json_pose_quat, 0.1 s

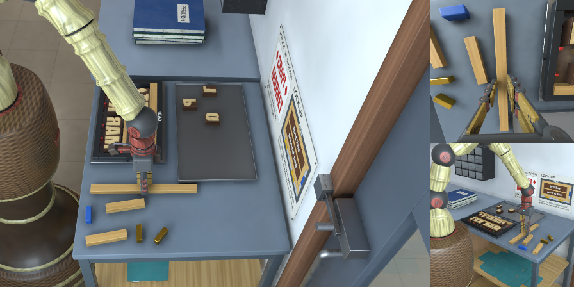R 507 -249 32, 0 0 -100, -2 100 0, 25. Base. Camera 573 -1047 1197, 10 63 -77, 99 -5 9
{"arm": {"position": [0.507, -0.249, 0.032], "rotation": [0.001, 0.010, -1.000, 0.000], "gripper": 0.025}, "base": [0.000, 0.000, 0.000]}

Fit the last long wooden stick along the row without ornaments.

{"arm": {"position": [0.508, -0.249, 0.037], "gripper": 0.015}}
